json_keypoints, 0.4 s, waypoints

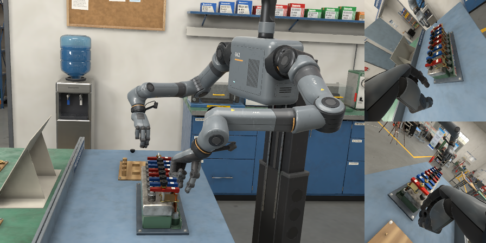R 439 -288 178, 2 1 -100, 18 98 1, 17, tips 16 30 123, 25 63 125, 6 63 125, -14 43 56. L 539 299 217, 17 4 -98, -25 97 0, 13, tips 16 -26 123, 25 -67 125, 6 -43 74, -13 -40 67. Base. Camera 1129 1417 719, -44 -87 -23, -89 45 5
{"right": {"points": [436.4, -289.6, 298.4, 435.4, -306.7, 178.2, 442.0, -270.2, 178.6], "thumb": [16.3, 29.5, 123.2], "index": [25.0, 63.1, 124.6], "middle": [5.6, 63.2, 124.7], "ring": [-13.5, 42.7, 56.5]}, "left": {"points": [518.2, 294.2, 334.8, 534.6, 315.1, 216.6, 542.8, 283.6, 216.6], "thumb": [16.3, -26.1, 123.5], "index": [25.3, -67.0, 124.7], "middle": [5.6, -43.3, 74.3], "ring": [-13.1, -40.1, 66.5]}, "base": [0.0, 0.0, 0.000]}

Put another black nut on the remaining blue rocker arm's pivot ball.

{"right": {"points": [431.7, -170.4, 336.1, 437.4, -178.8, 216.0, 431.5, -157.4, 216.3], "thumb": [17.9, 38.6, 120.9], "index": [25.0, 58.4, 123.4], "middle": [5.6, 59.1, 123.3], "ring": [-13.4, 42.8, 56.4]}, "left": {"points": [518.3, 294.3, 334.7, 534.6, 315.4, 216.5, 542.9, 283.5, 216.6], "thumb": [16.4, -26.1, 123.5], "index": [25.2, -66.6, 124.7], "middle": [5.6, -43.3, 74.5], "ring": [-13.2, -40.4, 66.2]}}
